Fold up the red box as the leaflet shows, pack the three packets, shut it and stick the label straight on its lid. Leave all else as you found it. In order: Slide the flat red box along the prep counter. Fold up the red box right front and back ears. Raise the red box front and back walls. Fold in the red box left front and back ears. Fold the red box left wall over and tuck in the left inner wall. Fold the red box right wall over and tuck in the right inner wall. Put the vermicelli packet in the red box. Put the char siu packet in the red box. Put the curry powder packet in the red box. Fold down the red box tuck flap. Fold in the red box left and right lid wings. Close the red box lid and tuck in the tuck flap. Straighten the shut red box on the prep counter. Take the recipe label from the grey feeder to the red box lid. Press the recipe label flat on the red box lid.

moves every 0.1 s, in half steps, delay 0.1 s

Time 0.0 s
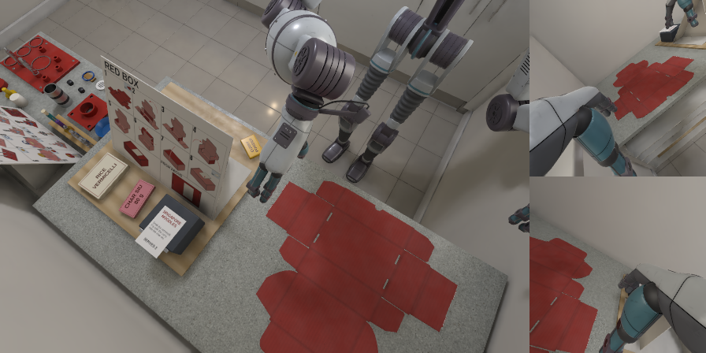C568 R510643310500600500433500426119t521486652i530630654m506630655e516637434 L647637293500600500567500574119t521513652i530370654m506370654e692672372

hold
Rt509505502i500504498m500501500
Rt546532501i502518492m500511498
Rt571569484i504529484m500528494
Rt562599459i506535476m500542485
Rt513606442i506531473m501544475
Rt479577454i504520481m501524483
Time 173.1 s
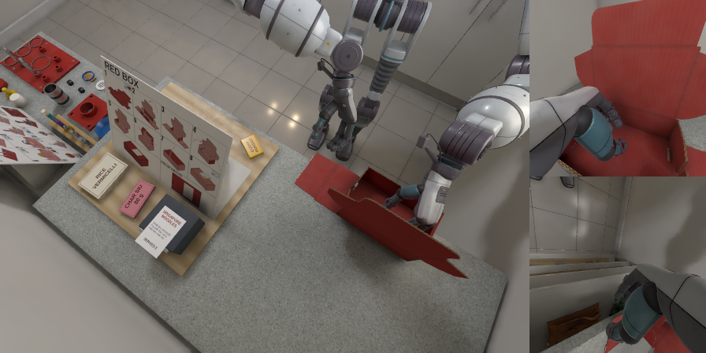C568 R547691358448553433578562489053t522521653i530595655m505595655e465597441 L585678292452587494495504600025t521464653i530420654m505419655e699654394

Re505484482
hold
R502498501
hold
hold
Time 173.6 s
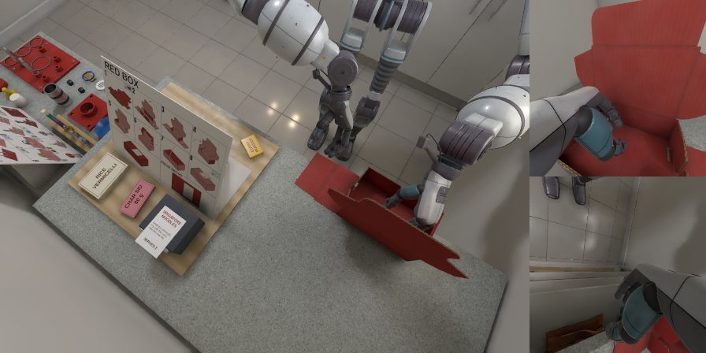C568 R547694356451558435578562497054t522521653i530595655m505595655e466595439 L585678293452587494495504600025t521464653i530420654m505419655e699654394

L500500497
R501498498 L500496497
R501496498 L500494497
hold
R500498500 L500498500
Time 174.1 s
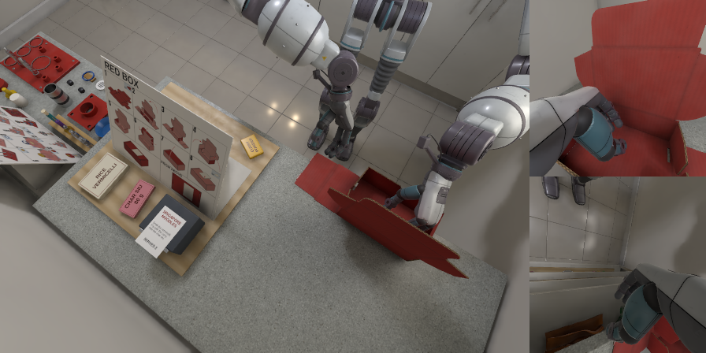C568 R547694355451558435578562497054t522521653i530595655m505595655e466594439 L585677292452587494495504600025t521464653i530420654m505419655e699654394

hold
hold
R487498481 L500524497
R475496463 L498546496e497506508
R469492454500502497500 L497550498
R468484458496502495500 L500534497
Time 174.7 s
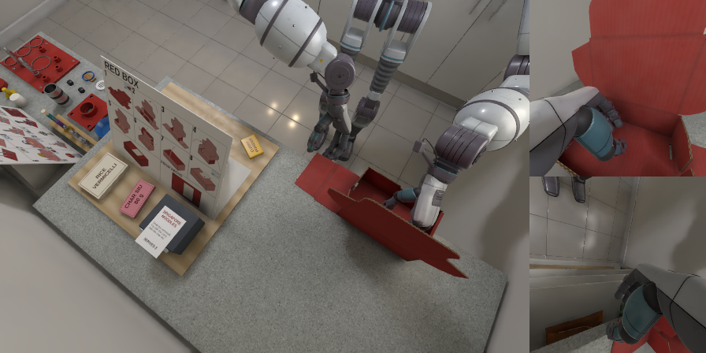C568 R543693349451559435579562497054t522521653i530595655m505595655e466592438 L585684291452587494495505600024t521464653i530420654m506420654e698654395

R472466470489502485500 L502522501
R479452485482502473500
R485450490481506467500
R492458487483508466500 Lm499497502
R501466481485508465500m500499500 Lm499497503
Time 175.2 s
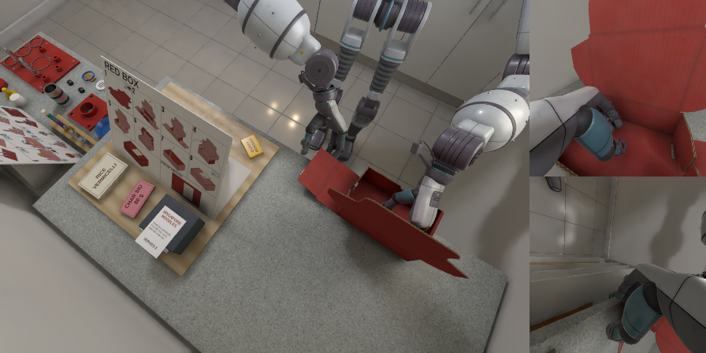C568 R539683345462560430590542486054t522521653i530595655m506597655e458592451 L585684291451587492495506600024t521464653i530420654m506420653e698655396

R504470481486508464500m500498500
R504470481486510464500 L500518500
R504472481486510464500 Lm499497504
R504474481486510464500
R507474480489510463500 Lm499496504
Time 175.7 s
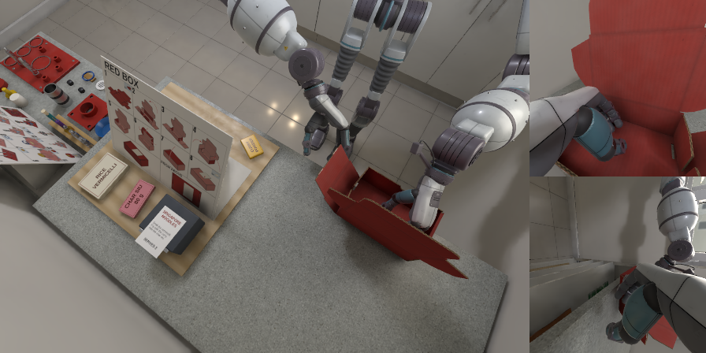C568 R541675340475563426597509475053t522521653i530595655m506595655e456600463 L585684291452587492495506600024t521464653i530420654m506421654e698655395

R512476476494510464500 Lm498495504
R519476467496512463500
R528476461502512462500
R533478457506510463500m500500499
R532476454508510464500 Lm499494503
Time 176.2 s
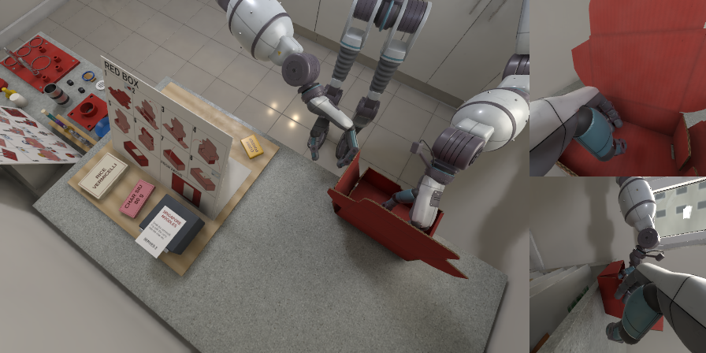C568 R547669333490569428591477465053t522521653i530595655m506594654e459608465 L585684291452587492495506600024t521464653i530420654m506421654e698655395

R534478455508510464500m500501500
R533482457510512465500 Lm499493504
R533486457513510465500
R533492457514510466500m499502500
R533496453513510468500
